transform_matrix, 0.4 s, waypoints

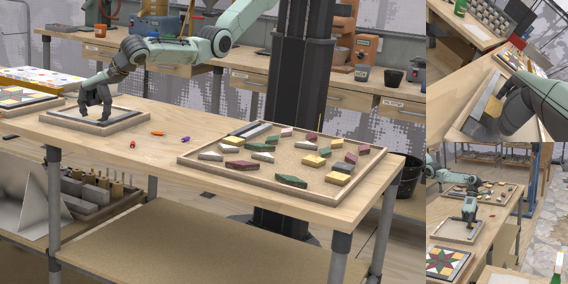R 803 -132 38, 1 -2 -100, 29 -96 3, 33, tips 19 21 148, 19 92 150, 8 54 75, -14 52 67. Base. Camera 1836 1290 535, -71 -63 -31, -68 73 8
matrix: 0.956 0.292 0.008 0.803 0.292 -0.956 -0.025 -0.132 0.000 0.026 -1.000 0.038; gripper: 0.033; thumb: 0.019 0.021 0.148; index: 0.019 0.092 0.150; middle: 0.008 0.054 0.075; ring: -0.014 0.052 0.067
base: 0.000 0.000 0.000

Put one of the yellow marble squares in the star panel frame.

matrix: 0.956 0.292 0.001 0.803 0.292 -0.956 0.001 -0.132 0.001 -0.001 -1.000 0.039; gripper: 0.035; thumb: 0.019 0.019 0.148; index: 0.019 0.093 0.150; middle: 0.008 0.054 0.082; ring: -0.014 0.050 0.073
base: 0.000 0.000 -0.001
